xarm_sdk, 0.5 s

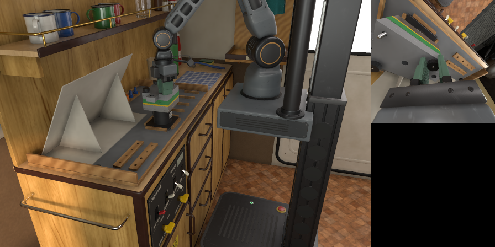R 384 178 973, 0 1 -100, -79 62 0, 23. Base. Camera -79 1121 1341, 34 -83 -44, -93 -37 -2
arm.set_servo_cartesian([383.6, 178.2, 973.4, 179.9, 0.3, -128.0])
arm.set_gripper_position(204)
base.move(0.0, 0.0, 0.0)

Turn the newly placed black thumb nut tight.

arm.set_servo_cartesian([383.5, 178.2, 973.3, 179.9, 0.3, -129.2])
arm.set_gripper_position(312)
